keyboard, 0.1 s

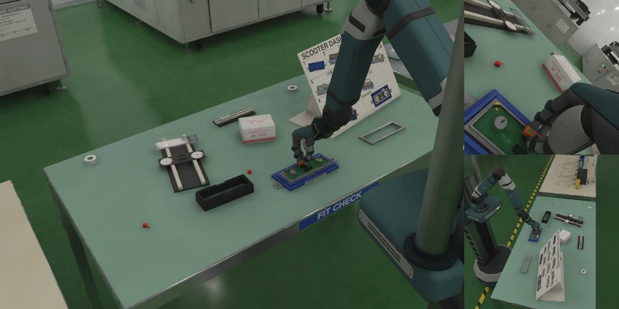R 158 827 1191, 0 100 2, -54 -2 84, 7, tips 15 35 124, 23 57 126, 6 57 125. Base. Camera 871, -4 56 83, 100 7 0

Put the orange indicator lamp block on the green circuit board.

> f2 x7
